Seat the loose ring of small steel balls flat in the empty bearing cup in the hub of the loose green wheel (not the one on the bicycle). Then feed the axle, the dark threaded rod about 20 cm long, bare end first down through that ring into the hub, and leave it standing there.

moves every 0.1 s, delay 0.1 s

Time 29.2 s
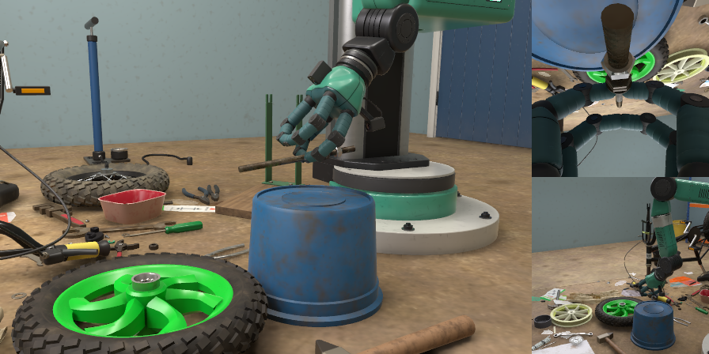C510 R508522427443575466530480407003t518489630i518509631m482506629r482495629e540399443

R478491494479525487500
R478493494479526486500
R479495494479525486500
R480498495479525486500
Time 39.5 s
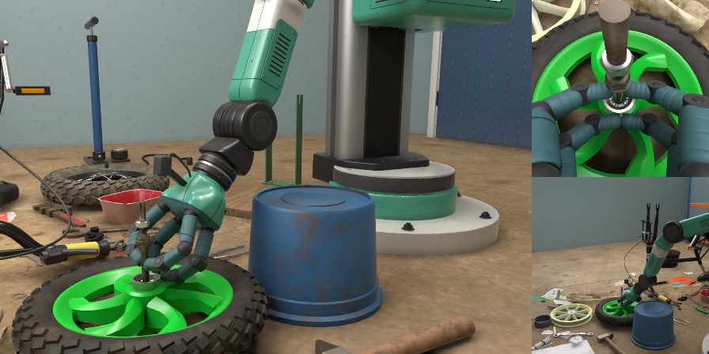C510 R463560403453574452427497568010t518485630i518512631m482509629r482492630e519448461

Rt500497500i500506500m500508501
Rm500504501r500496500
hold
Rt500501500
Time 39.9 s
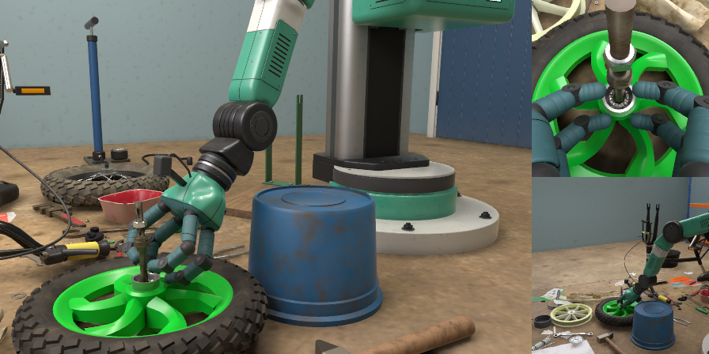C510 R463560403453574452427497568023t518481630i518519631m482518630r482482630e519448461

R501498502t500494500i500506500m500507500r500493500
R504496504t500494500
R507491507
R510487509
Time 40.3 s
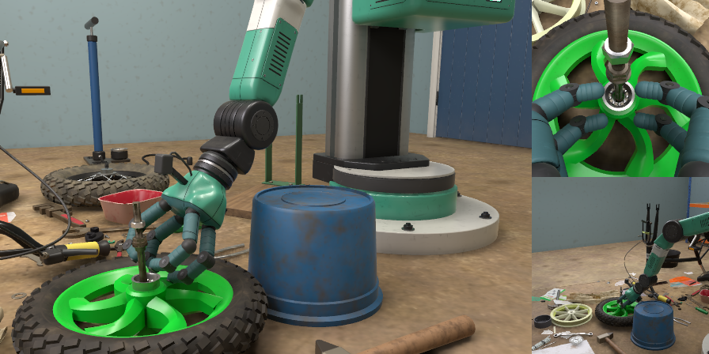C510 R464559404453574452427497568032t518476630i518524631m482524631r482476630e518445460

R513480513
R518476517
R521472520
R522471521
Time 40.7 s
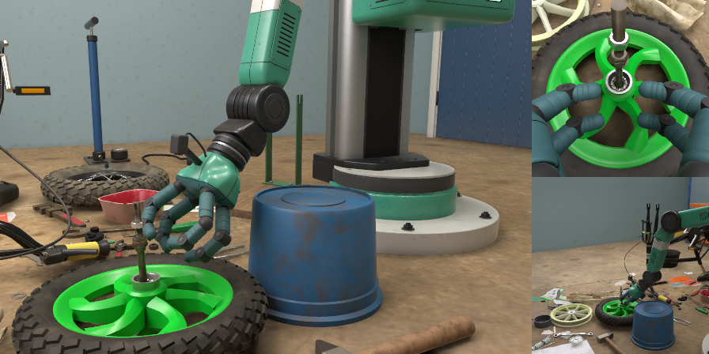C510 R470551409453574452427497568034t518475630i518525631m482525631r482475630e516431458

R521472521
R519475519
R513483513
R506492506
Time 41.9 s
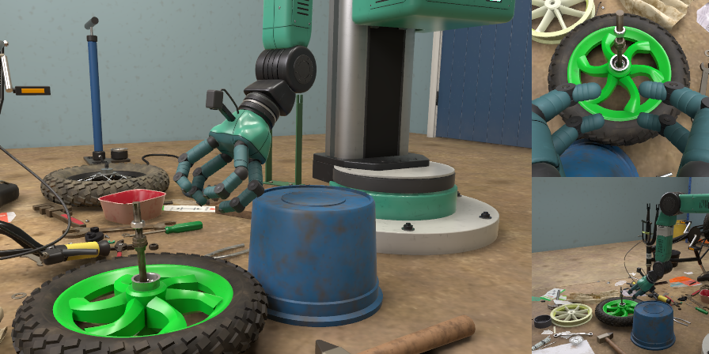C510 R478539418453574452427497568034t518475630i518525631m482525631r482475630e516418457

hold
hold
hold
hold
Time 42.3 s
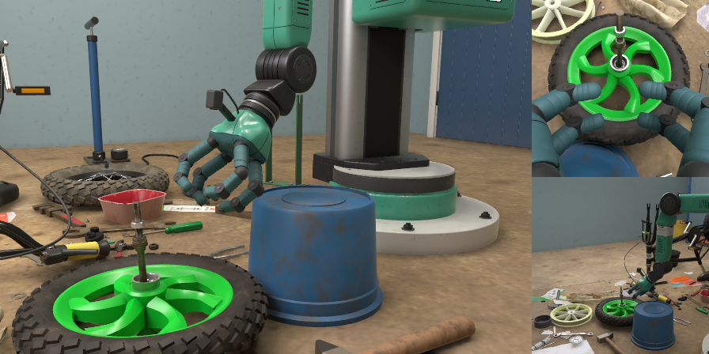C510 R478539418453574452427497568034t518475630i518525631m482525631r482475630e516418457

done
